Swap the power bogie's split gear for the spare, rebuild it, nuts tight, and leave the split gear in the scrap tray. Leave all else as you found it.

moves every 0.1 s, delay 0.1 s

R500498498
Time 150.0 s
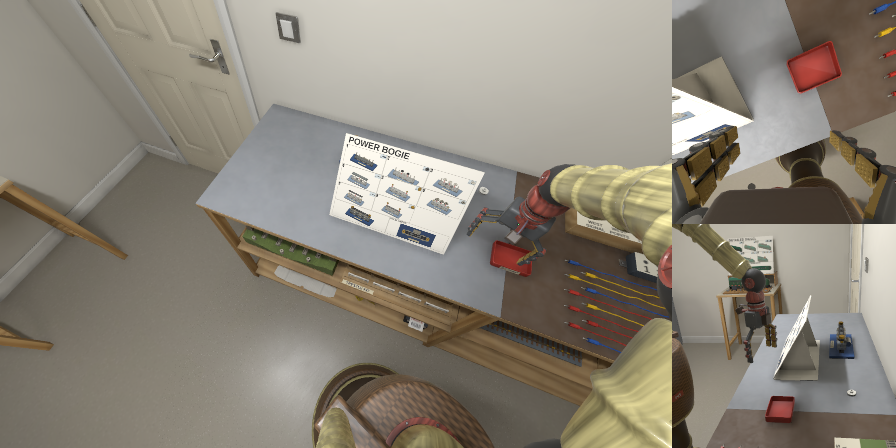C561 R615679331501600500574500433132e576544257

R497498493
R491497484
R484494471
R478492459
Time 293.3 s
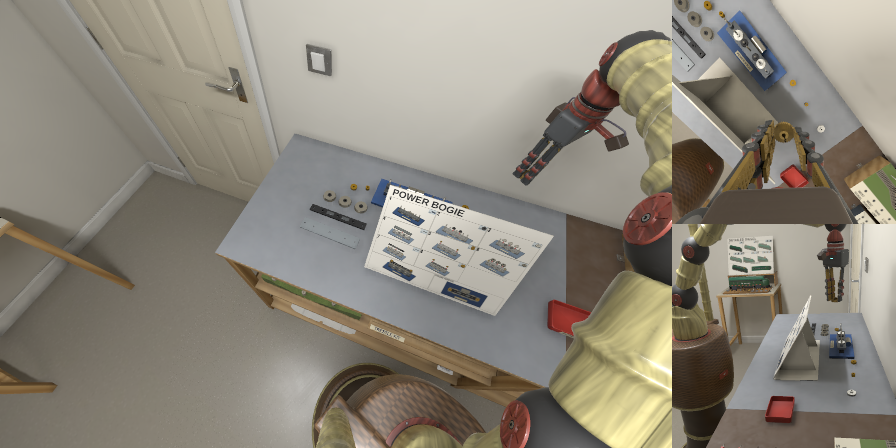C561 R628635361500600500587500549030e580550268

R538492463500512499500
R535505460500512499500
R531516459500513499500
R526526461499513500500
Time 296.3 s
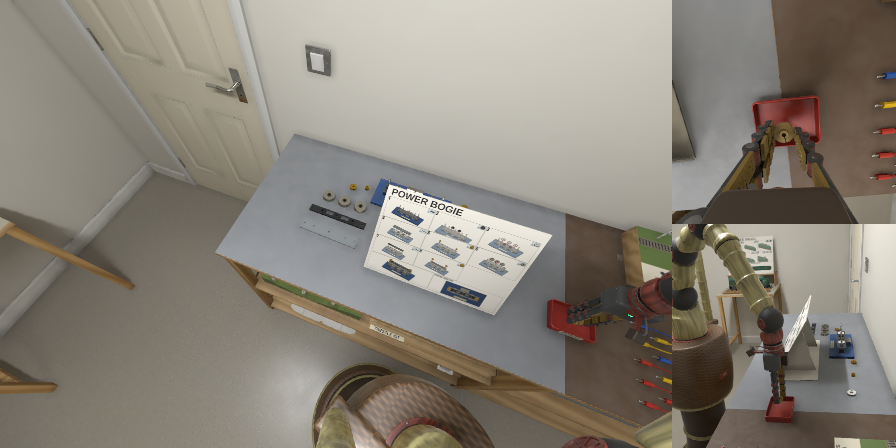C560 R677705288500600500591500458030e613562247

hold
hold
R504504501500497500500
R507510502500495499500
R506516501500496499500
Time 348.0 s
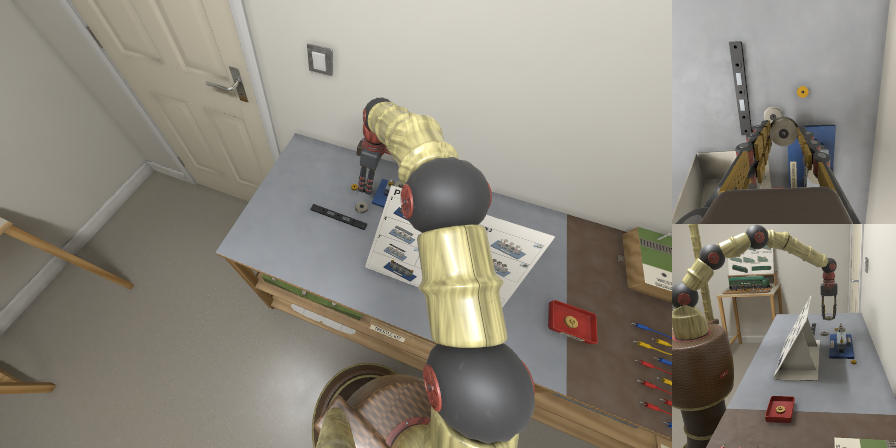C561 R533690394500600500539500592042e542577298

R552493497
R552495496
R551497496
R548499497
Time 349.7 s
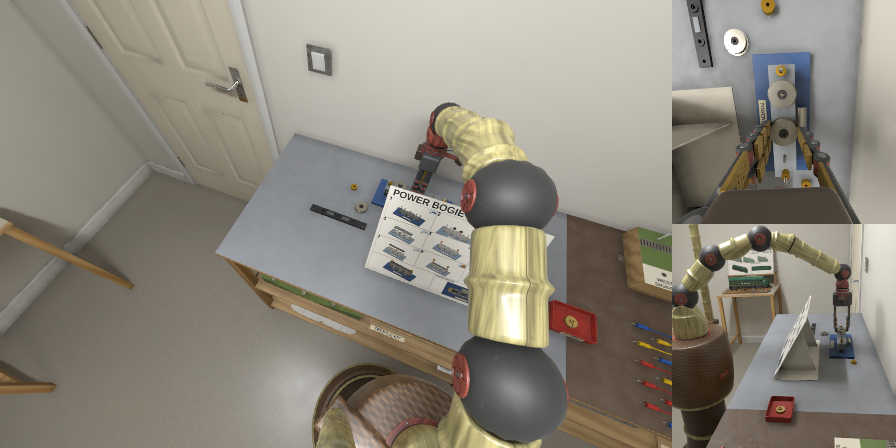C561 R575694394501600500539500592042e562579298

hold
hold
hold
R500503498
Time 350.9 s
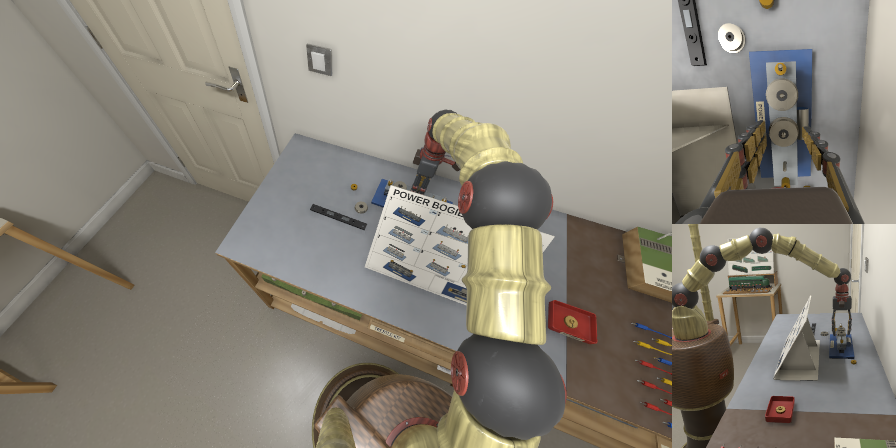C561 R575698394501600500539499592059e562581299

hold
hold
R500486498
R498474498
R489469498
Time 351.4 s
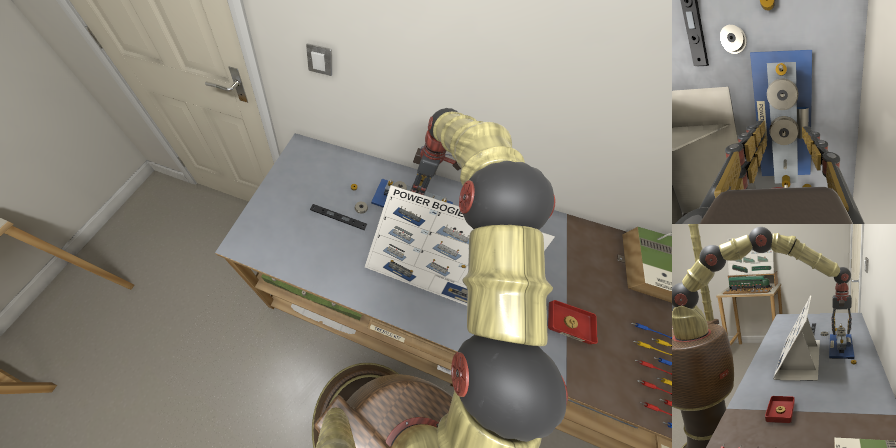C561 R575697393501600500539500592059e562580299

R476476495
R463486495
R454495494
R451502494
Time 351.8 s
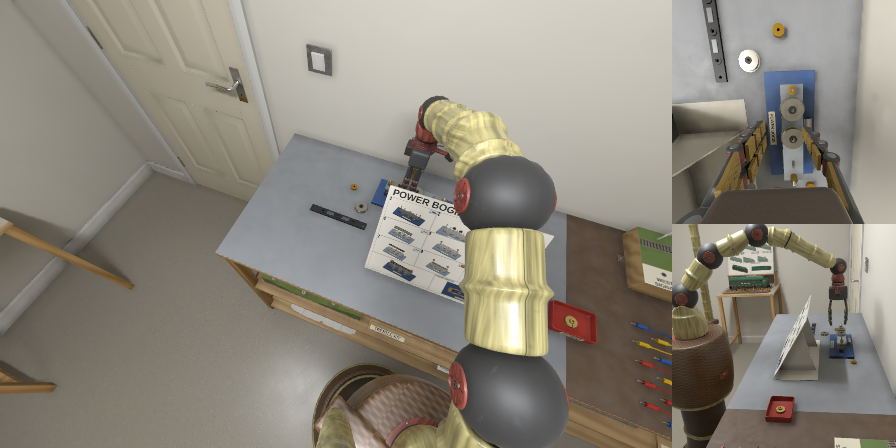C561 R563687393501600501539499592059e557574296

R451505494
R453510494
R454513494
R457519494
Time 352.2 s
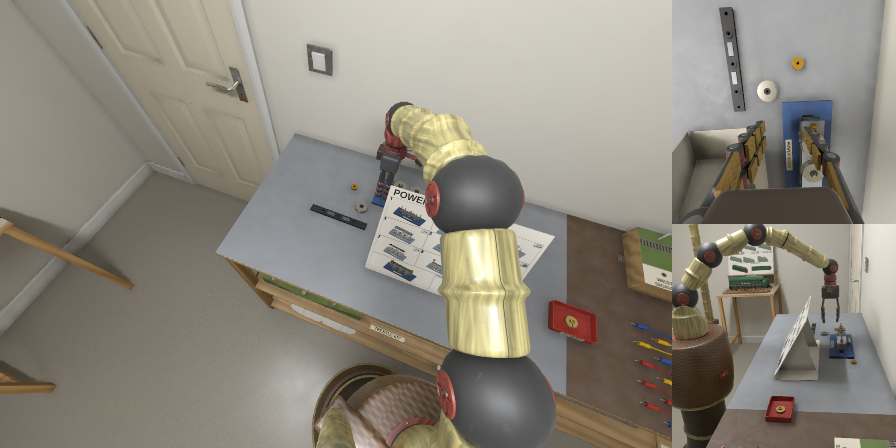C561 R546690391501600501539499592059e548574295

R462525495
R472530496
R482530496500500501500
R491524497
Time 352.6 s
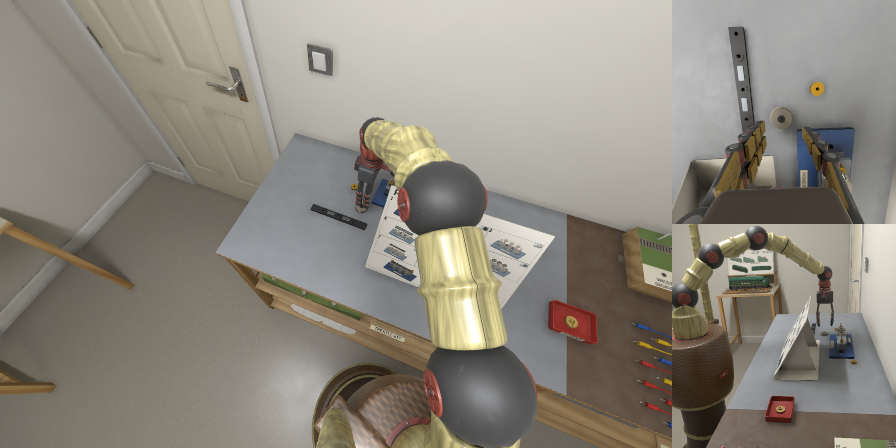C561 R529703389501600500539499592059e540579298

R498515498
R500506499
hold
R500498498
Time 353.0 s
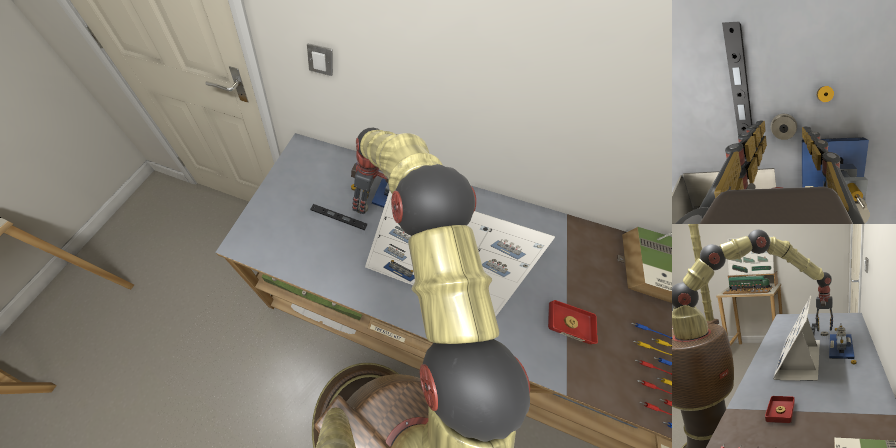C561 R528709389500600500539500592059e539583299

hold
R500499498
R500503499
R500508499
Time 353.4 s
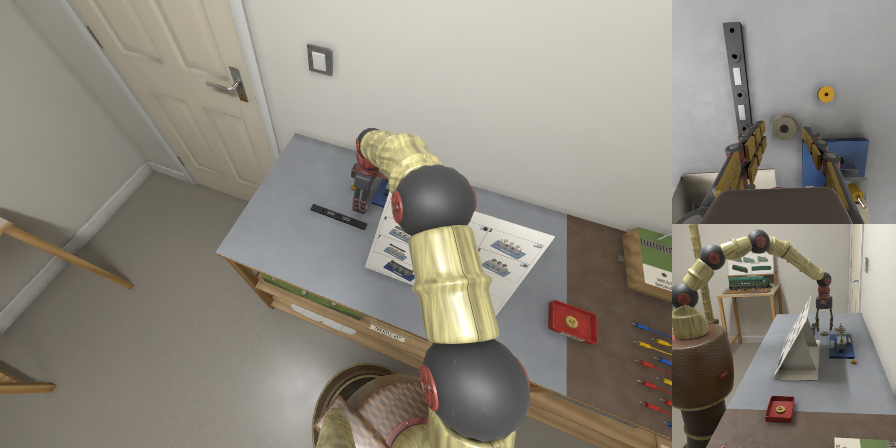C561 R527709389500600500539500592059e539583300

R500510499
R500509498500500500476
R500506498
R500503498
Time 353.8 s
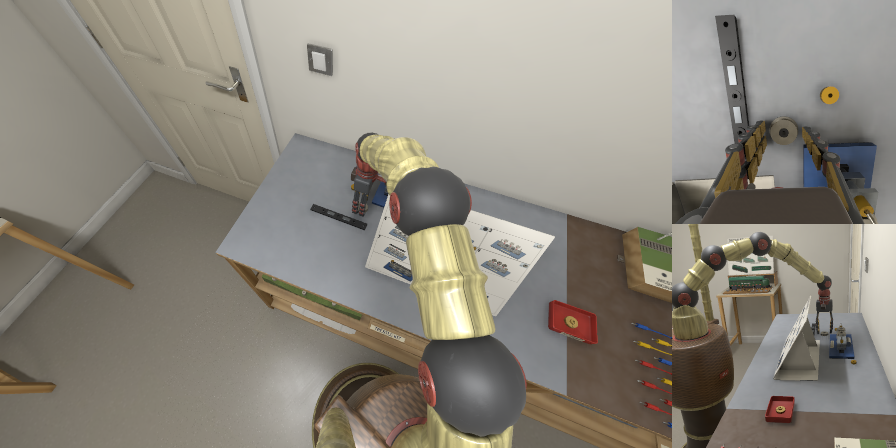C561 R527714389500600500539500592059e539586301

hold
hold
R500498499500500500476
Re498503506
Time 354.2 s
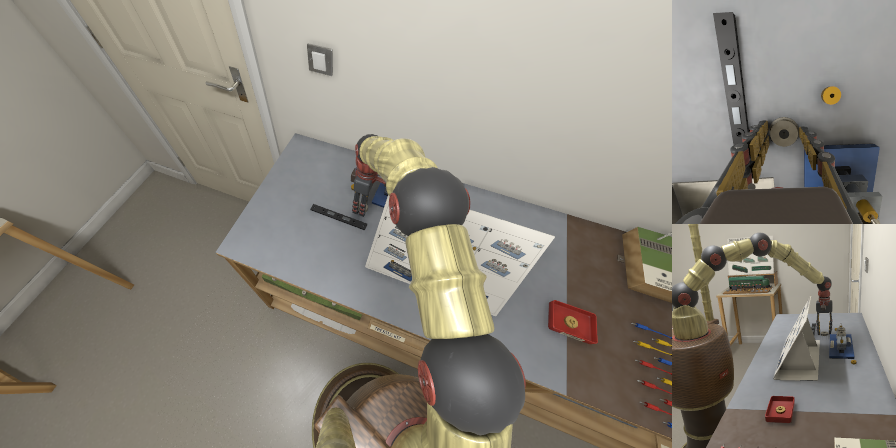C561 R527715389500600500539500592046e539586301

R500498498
hold
hold
hold
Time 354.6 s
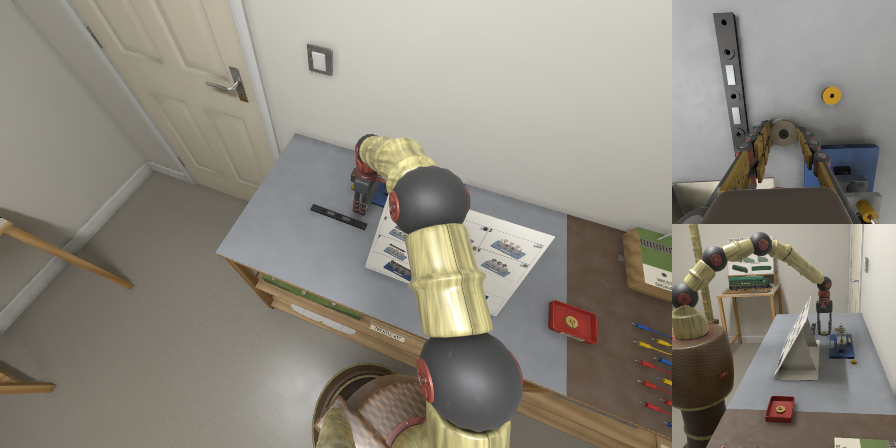C561 R527715389500600500539500592042e539586302

hold
hold
R500494499
R501489499
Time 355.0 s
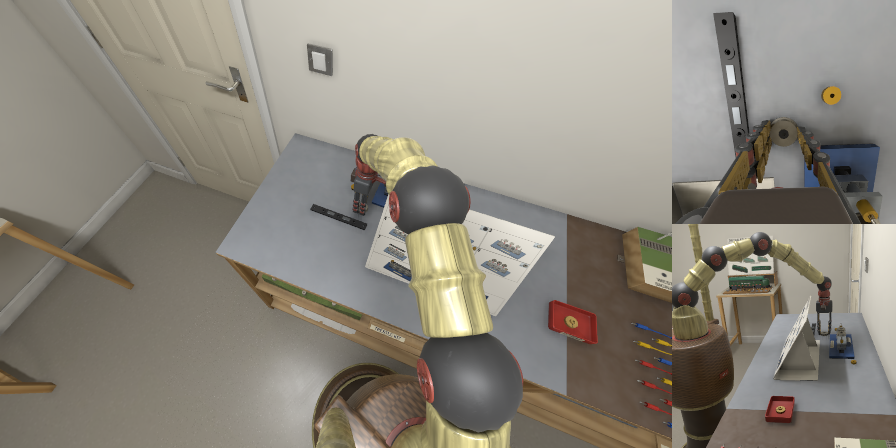C561 R527715389500600500539500592042e538586302

R505475499
R511463498
R521457498
R531462497
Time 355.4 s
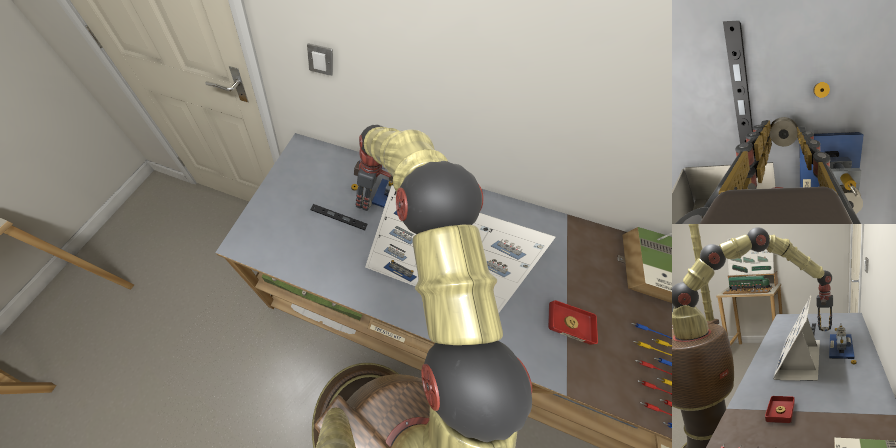C561 R531704388500600500539500592042e540580299

R540469498
R545476498
R548481498
R548484497
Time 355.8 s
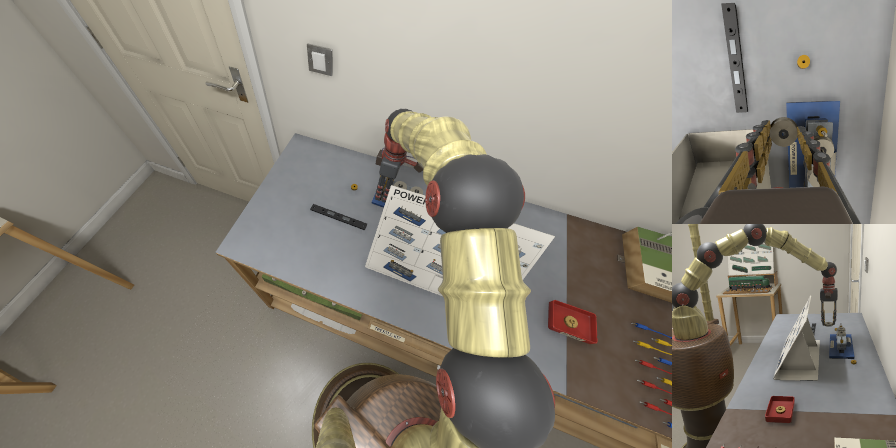C561 R545694388500600500539500592042e548573295

R549486497
R549487498
R550489498
R549492497
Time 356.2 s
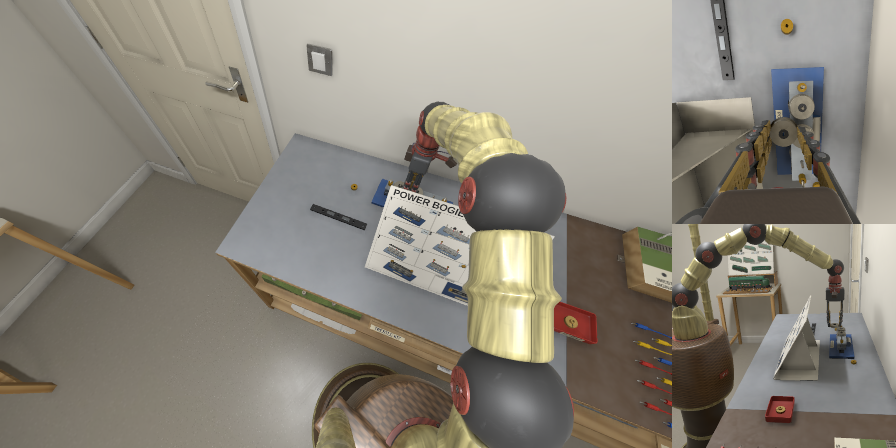C561 R568688388500600500539500592042e558571294

R546496497
R540501497
R527507498
R514510498
